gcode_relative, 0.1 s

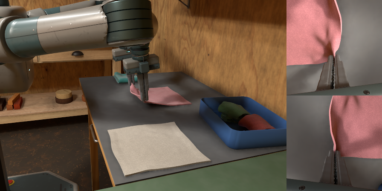R 555 -167 850, 15 8 -99, 99 2 15, 3. L 552 32 851, 15 1 -99, -99 -4 -15, 4. Base. Camera 275 -1039 1203, 28 89 -35, 96 -29 3

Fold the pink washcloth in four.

T1 G91 G1 X-15.3 Y-0.7 Z-0.2 A-0.2 B1.2 C-0.1 S0.0
T2 G91 G1 X-13.3 Y0.3 Z-0.3 A-0.2 B1.1 C-0.1 S0.0
